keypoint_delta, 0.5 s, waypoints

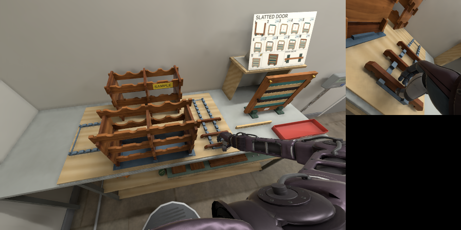R 285 674 359, 0 100 1, -18 -1 98, 16, tips 13 25 104, 20 54 105, 6 54 105, -8 34 55, -18 33 50. Base. Head -15 49. Camera 1525, 0 76 65, 100 0 0

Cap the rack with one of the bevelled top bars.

R500517499499501505501501496t500500500i500500499r500500501l500499500 B500500500 E500500
